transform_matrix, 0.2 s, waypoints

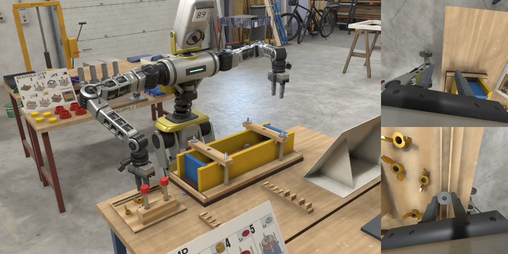R 327 -442 830, 1 -1 -100, -97 -25 0, 32. L 268 399 1031, 0 0 -100, 99 -15 0, 50. Base. Camera 1447 -955 1604, -76 52 -39, 58 82 -5
right matrix: 0.255 -0.967 0.005 0.327 -0.967 -0.255 -0.006 -0.442 0.007 -0.004 -1.000 0.830; gripper: 0.032
left matrix: 0.149 0.989 0.002 0.268 0.989 -0.149 -0.001 0.399 0.000 0.002 -1.000 1.031; gripper: 0.050
base: 0.000 0.000 0.000

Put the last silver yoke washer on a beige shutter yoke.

right matrix: 0.255 -0.967 0.006 0.327 -0.967 -0.255 -0.006 -0.442 0.007 -0.004 -1.000 0.839; gripper: 0.000
